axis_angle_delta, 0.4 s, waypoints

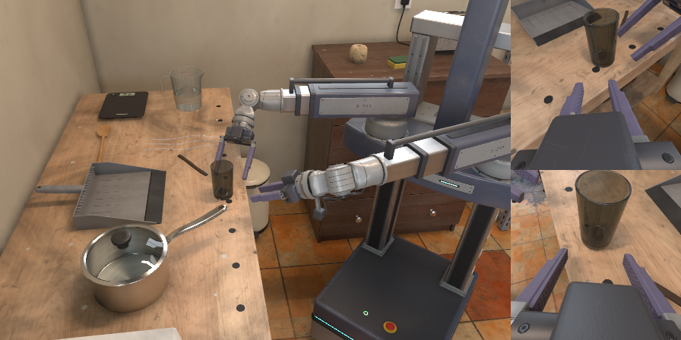R 505 -446 35, 73 29 -61, 37 -93 0, 80. L 558 -296 64, 15 -85 -50, -98 -17 0, 35. Camera 1253 237 757, -64 -50 -58, -62 79 0

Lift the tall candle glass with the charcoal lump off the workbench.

right position: 6.3 2.5 0.0; rotation: 0.43 -0.79 -0.44 0.1
left position: 0.0 0.1 0.0
